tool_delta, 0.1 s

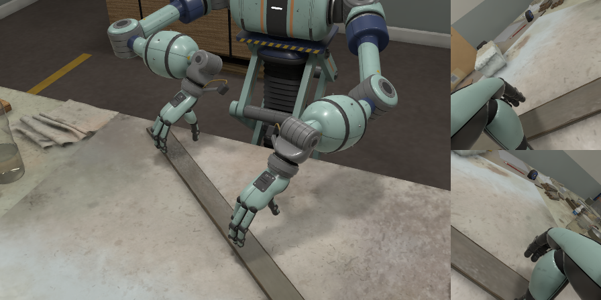R -150 777 1085, 0 100 0, -86 0 -51, 76, tips 15 1 125, 21 92 125, 4 92 125, -12 94 122. L 33 786 791, 0 100 1, 80 0 60, 96, tips 15 12 123, 21 -106 124, 4 -106 125, -13 -107 122. Camera 845, -2 60 80, 100 4 0

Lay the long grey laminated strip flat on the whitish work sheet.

R501500513499501505499t500500499i500500500m500500500r500500500 L501484507501500504500
